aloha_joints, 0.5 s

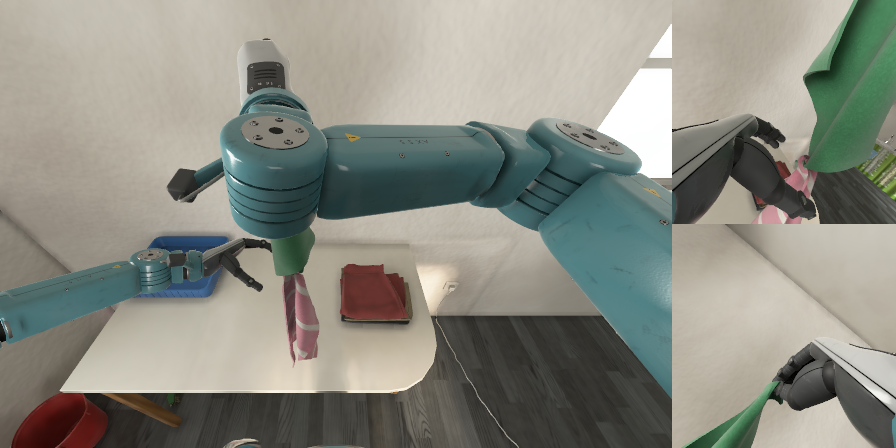R joints 94 2 -80 112 0 -102 80, 465 89 902, 84 12 -53, 52 8 85, 0, tips 15 46 121, 22 55 126, 6 54 124. L joints 53 56 -83 86 -16 28 149, 462 160 543, -20 -88 -43, -97 22 -1, 90, tips 15 6 124, 21 -100 125, 4 -99 125. Torso joints 747. Base. Head 0 42. Camera 93 0 1011, 74 0 -67, 0 -100 0
[0.931, 0.977, -1.447, 1.500, -0.278, 0.491, 2.595, 0.94, 0.015, 0.006, 0.124, 0.021, -0.100, 0.125, 0.004, -0.099, 0.125, 1.635, 0.039, -1.390, 1.963, 0.008, -1.780, 1.396, 0.00, 0.015, 0.046, 0.121, 0.022, 0.055, 0.126, 0.006, 0.054, 0.124, 0.747, 0.000, 0.000, 0.000, 0.000, 0.734]

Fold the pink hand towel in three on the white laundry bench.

[1.084, 0.662, -1.506, 0.899, -0.353, 1.104, 2.555, 0.94, 0.015, 0.006, 0.124, 0.021, -0.100, 0.125, 0.004, -0.100, 0.125, 1.617, 0.100, -1.373, 2.032, 0.023, -1.694, 1.389, 0.00, 0.020, 0.076, 0.104, 0.019, 0.030, 0.112, 0.005, 0.044, 0.118, 0.747, 0.000, 0.000, 0.000, 0.000, 0.735]
